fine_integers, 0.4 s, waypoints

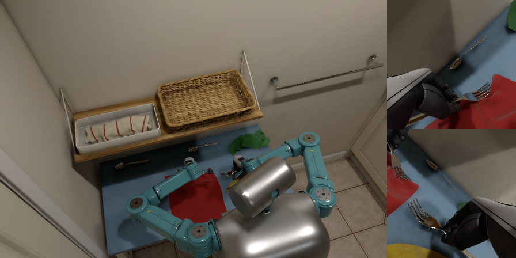R 467 -75 40, 0 0 -100, 100 -2 0, 2, tips 15 37 125, 21 54 126, 4 55 125. L 528 159 50, 1 0 -100, -100 1 -1, 0, tips 15 -41 124, 21 -52 126, 4 -51 124. Base. Camera -212 324 1386, 59 -15 -79, -29 -96 -3
46728,-7516,3953,-22468,-21941,24,231,1534,3724,12461,2125,5363,12620,405,5547,12537,52791,15904,4961,-22062,22292,-124,0,1493,-4084,12414,2114,-5207,12554,410,-5107,12447,0,0,0

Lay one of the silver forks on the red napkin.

46705,-7517,3959,-22470,-21942,23,0,1676,5100,11995,2019,4285,12206,438,5214,12413,48038,16677,4939,-21964,22459,36,0,1593,-4484,12214,2114,-4807,12354,410,-4979,12412,-15,2,1
